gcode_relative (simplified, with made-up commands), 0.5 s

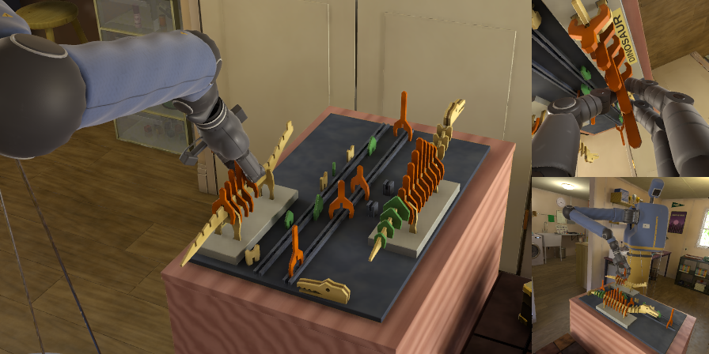R 565 -285 136, 38 37 -85, -34 91 25, 1, tips 0 -12 176, 15 15 179, -15 7 177. Base. Camera 284 -1552 927, 20 82 -53, 96 -27 -5

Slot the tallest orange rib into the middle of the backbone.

G91 G1 X0.2 Y0.4 Z-10.8 A0.0 B0.0 C0.0 S0.0
M100 (thumb) 0.0 3.7 -1.8
M100 (index) 0.0 -3.1 -1.8
M100 (middle) 0.0 -3.3 -1.6
